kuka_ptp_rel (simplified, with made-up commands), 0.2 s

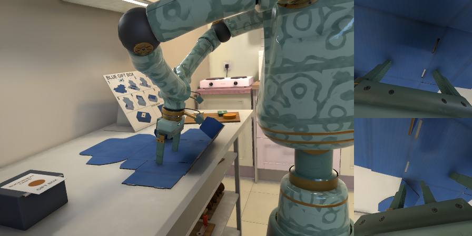R joints 88 23 -122 90 89 -54 57, 477 -100 904, 17 13 -98, -55 83 1, 37. L joints 81 17 -119 96 77 -70 114, 423 65 876, 22 0 -97, -1 100 0, 110. Torso joints 431. Base. Camera 33 823 1173, 41 -89 -21, -91 -40 -8

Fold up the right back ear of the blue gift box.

R: PTP_REL {A1 0.85, A2 1.98, A3 -1.66, A4 6.04, A5 -6.52, A6 -1.72, A7 15.38}
R: GRIP(63.4)
L: PTP_REL {A1 0.01, A2 -0.01, A3 -0.01, A4 0.07, A5 -0.02, A6 -0.05, A7 0.10}
L: GRIP(110.0)
